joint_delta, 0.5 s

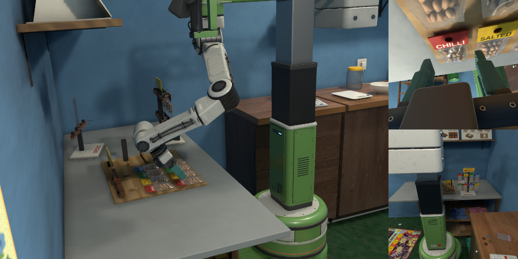R joints -84 65 116 91 -74 -99 -19, 548 196 860, -57 -1 -82, 2 -100 0, 63. Torso joints 548. Base. Camera 899 1550 1459, -29 -91 -29, -95 31 -6

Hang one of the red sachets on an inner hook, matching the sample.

R502489507481510510511500 B500500500
